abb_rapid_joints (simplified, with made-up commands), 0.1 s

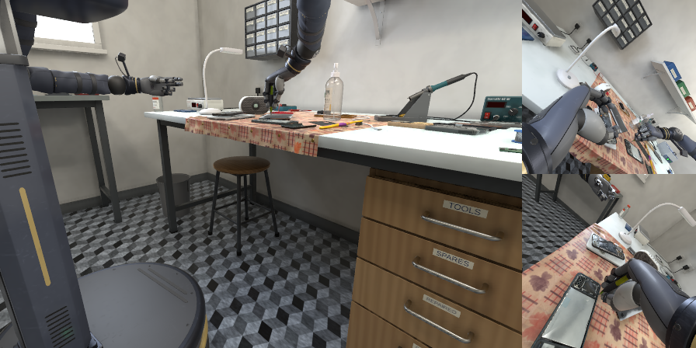R joints 65 38 -84 66 122 -52 -75, 590 -150 822, 1 16 -99, 14 98 16, 3, tips 15 37 124, 24 58 126, 6 53 125, -10 43 57, -22 42 52. L joints -17 27 7 103 121 -36 -4, 471 230 904, 29 -96 0, -96 -29 0, 35, tips 15 -22 124, 24 -72 125, 6 -72 125, -10 -40 66, -22 -39 59. Torso joints 704. Base. Camera -222 -693 856, 77 56 -29, 59 -81 0
T_ROB_R: MoveAbsJ [64.9,37.7,-83.9,65.6,122.4,-52.4,-75.4], v10, fine, tool0;
T_ROB_R: g_MoveTo 3.4;
T_ROB_R: Set_thumb [15.1,37.3,124.2];
T_ROB_R: Set_index [24.0,58.1,125.6];
T_ROB_R: Set_middle [5.9,53.3,124.9];
T_ROB_R: Set_ring [-9.8,42.9,56.8];
T_ROB_R: Set_little [-21.9,41.7,51.5];
T_ROB_L: MoveAbsJ [-16.7,27.0,6.7,103.0,120.8,-36.0,-3.8], v10, fine, tool0;
T_ROB_L: g_MoveTo 34.9;
T_ROB_L: Set_thumb [15.4,-22.1,124.1];
T_ROB_L: Set_index [23.6,-72.0,125.2];
T_ROB_L: Set_middle [6.0,-71.9,125.3];
T_ROB_L: Set_ring [-9.7,-39.9,65.7];
T_ROB_L: Set_little [-21.6,-38.5,59.3];
Set_torso [704.2];
Set_base [0.0,0.0,0.0];

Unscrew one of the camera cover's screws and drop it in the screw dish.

T_ROB_R: g_MoveTo 0.0;
T_ROB_R: Set_thumb [16.1,43.0,122.5];
T_ROB_R: Set_index [22.6,51.5,123.3];
T_ROB_R: Set_middle [6.0,53.2,124.3];
T_ROB_R: Set_ring [-9.9,42.9,57.4];
T_ROB_R: Set_little [-21.4,41.7,51.8];
T_ROB_L: g_MoveTo 34.6;
T_ROB_L: Set_thumb [15.6,-22.1,124.4];
T_ROB_L: Set_index [23.6,-71.5,125.2];
T_ROB_L: Set_middle [6.0,-72.0,125.3];
T_ROB_L: Set_ring [-9.8,-39.9,65.7];
T_ROB_L: Set_little [-21.4,-39.0,58.7];
